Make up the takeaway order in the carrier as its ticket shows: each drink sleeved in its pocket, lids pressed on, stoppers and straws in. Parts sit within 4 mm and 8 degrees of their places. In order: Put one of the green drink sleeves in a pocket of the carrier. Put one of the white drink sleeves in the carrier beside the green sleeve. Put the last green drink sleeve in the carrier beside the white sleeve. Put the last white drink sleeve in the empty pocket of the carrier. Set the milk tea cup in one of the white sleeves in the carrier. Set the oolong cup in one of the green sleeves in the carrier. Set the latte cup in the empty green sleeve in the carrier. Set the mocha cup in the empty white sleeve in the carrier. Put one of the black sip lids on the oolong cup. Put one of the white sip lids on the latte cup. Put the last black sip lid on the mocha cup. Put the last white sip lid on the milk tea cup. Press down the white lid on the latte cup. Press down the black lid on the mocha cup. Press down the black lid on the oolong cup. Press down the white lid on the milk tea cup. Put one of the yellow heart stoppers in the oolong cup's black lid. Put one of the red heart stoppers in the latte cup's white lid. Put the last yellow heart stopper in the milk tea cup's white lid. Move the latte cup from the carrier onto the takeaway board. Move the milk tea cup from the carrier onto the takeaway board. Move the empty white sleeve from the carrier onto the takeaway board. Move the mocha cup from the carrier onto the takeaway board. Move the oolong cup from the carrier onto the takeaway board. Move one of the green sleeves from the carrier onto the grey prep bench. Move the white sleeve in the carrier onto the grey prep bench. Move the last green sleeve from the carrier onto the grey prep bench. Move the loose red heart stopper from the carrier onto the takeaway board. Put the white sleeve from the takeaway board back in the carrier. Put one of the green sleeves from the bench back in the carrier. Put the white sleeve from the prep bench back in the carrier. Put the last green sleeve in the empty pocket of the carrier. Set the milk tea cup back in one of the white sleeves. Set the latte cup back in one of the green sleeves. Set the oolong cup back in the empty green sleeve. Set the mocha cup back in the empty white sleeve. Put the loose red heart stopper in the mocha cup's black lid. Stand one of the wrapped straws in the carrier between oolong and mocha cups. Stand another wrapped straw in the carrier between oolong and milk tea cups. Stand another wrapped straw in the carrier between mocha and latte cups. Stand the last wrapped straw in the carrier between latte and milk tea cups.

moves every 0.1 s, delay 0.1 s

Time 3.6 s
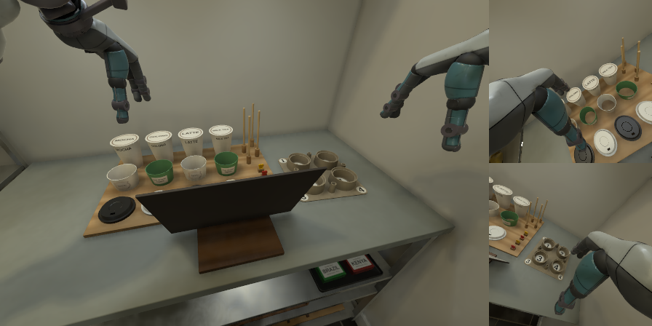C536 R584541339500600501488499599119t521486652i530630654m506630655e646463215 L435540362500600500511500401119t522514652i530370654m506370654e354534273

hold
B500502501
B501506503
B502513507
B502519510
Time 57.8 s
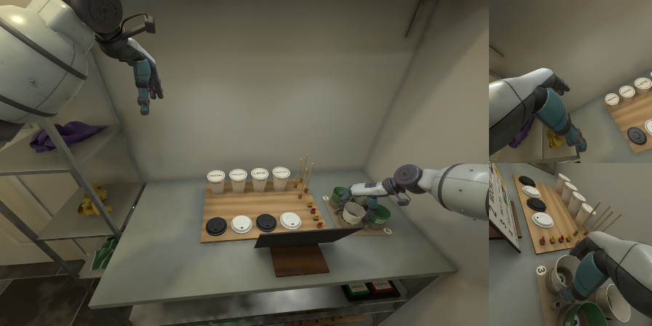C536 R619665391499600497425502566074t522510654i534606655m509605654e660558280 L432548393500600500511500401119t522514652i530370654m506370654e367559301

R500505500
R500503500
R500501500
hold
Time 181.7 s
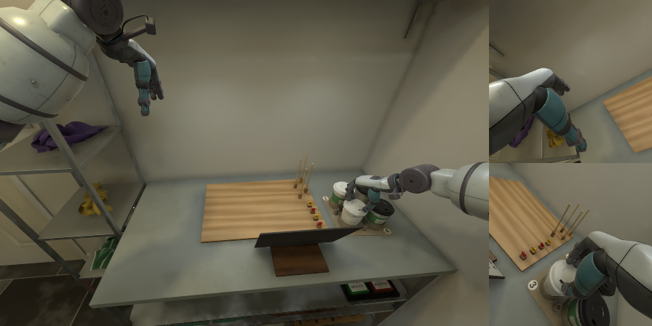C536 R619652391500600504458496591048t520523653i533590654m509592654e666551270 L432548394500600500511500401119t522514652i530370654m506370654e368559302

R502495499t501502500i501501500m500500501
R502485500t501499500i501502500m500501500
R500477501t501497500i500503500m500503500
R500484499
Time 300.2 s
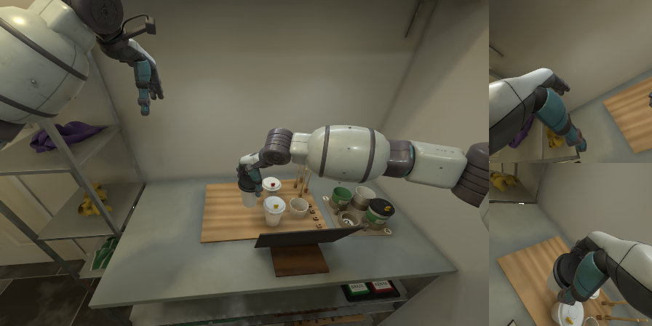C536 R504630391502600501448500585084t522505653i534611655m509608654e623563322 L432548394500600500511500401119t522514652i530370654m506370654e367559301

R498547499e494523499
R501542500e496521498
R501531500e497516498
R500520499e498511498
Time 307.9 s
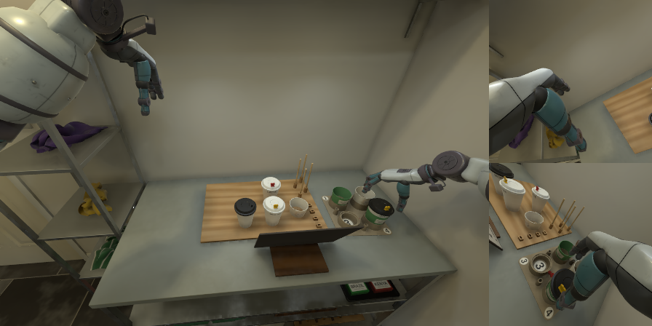C536 R643646390500600500444500583110t521493653i534623655m509623655e667555264 L432548394500600500511500401119t522514652i530370654m506370654e367559301

R508517500
R501509500
hold
hold
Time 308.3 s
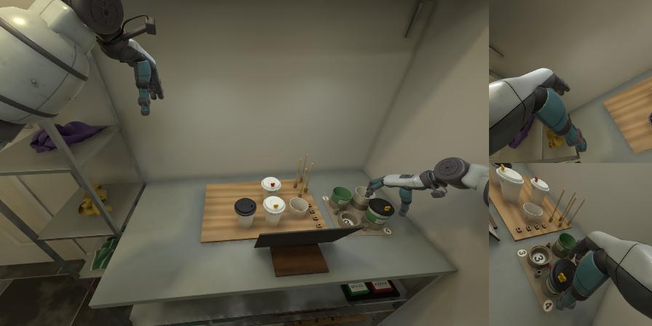C536 R647652390501600500444500583110t521493653i534623655m509623655e666557265 L432548394500600500511500401119t522514652i530370654m506370654e367559301

hold
R500501500
hold
hold
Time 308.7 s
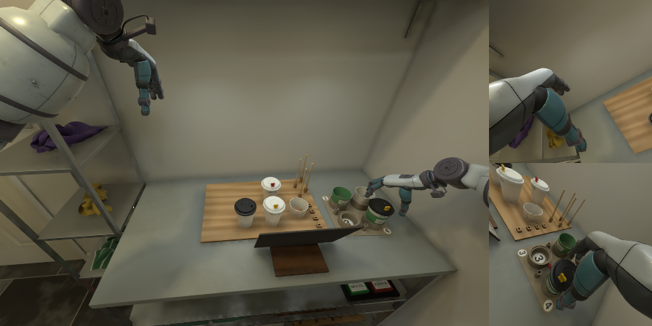C536 R646652390501600500444500583110t521493653i534623655m509623655e666557265 L432548394500600500511500401119t522514652i530370654m506370654e367559301

hold
R500512501t501503500i500497500m500497500
R501523503t501507501e496505511
R501523503t500502500i500499500m500499500
R501514502i500499500m500499500
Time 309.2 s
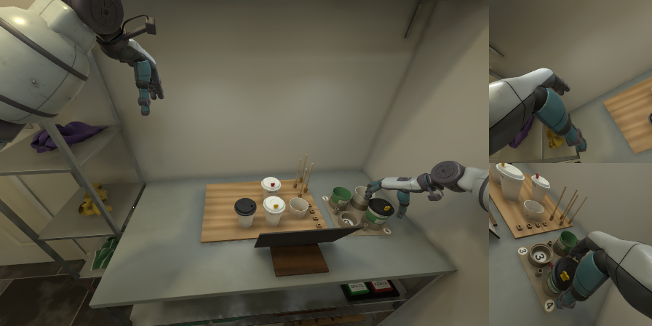C536 R647657391501600500444500583104t521496653i534621655m509620655e666558268 L432548394500600500511500401119t522514652i530370654m506370654e367559301

R500506500
R500502499i500499500
hold
R500500500
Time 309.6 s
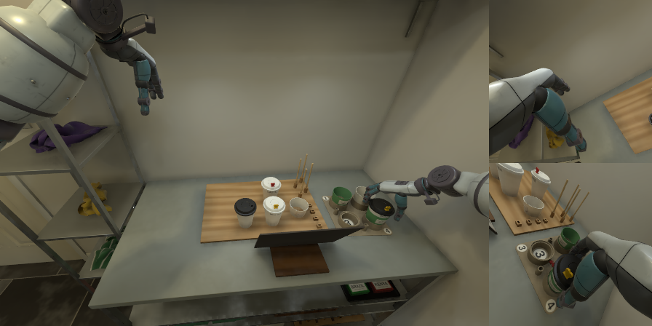C536 R647661391501600500444500583103t521496653i534620655m509620655e665559268 L432548394500600500511500401119t522514652i530370654m506370654e367559301

hold
hold
hold
R500500501
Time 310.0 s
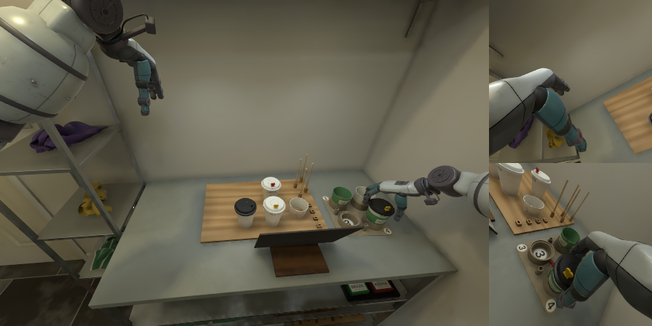C536 R647661391501600500444500583103t521496653i534620655m509620655e665559268 L432548394500600500511500401119t522514652i530370654m506370654e367559301

hold
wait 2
Rt500504500i500497500m500497500
Rt500507500i500494500m500493500
Rt500510500i500491500m500490500
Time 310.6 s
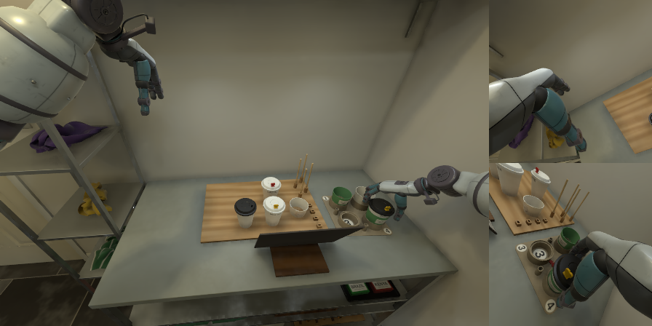C536 R647661391501600500444500583102t521497653i534619655m509619655e665559269 L432548394500600500511500401119t522514652i530370654m506370654e367559301

Rt500511500i500490500m500489500
Rt500499500i500489500m500490500
Rt500502500i500501500m500501500
Rt500507501i500501501m500502500
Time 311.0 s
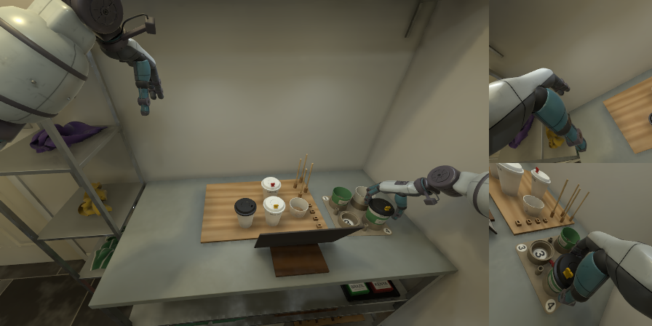C536 R647661391501600500444500583085t521503653i534610655m509608655e665559269 L432548394500600500511500401119t522514652i530370654m506370654e367559301

R500500499t501513501i500501501m500502500
Rt501510501i499497500m500498500
Ri499494500m500495499
hold
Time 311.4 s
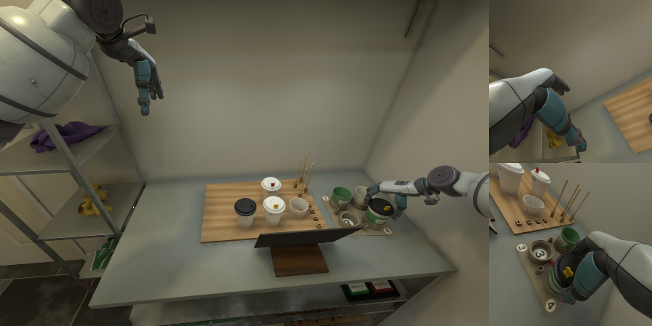C536 R647661391501600500444500583085t521506654i534613655m509610655e665559269 L432548394500600500511500401119t522514652i530370654m506370654e367559301

hold
Rm500497500
hold
R500495500
R500487500
R500475501
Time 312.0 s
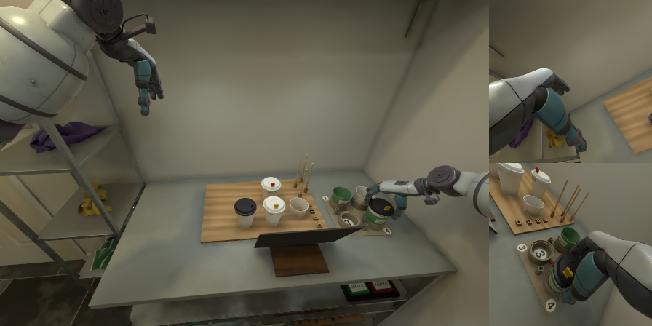C536 R647660391501600500444500583084t522506654i533612655m509609654e665559268 L432548394500600500511500401119t522514652i530370654m506370654e367559301

R500462500
R499453499
R499453499
R492461502
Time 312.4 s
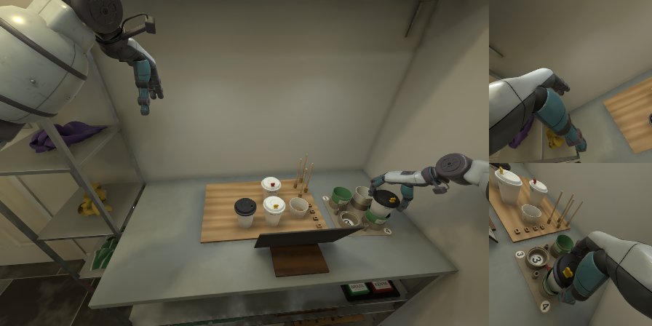C536 R647646391501600501444500583084t522505654i533612655m509609654e667555264 L432548394500600500511500401119t522514652i530370654m506370654e367559301

R480472505499499500500
R466482509
R454486511500499500500e496497513
R448488512
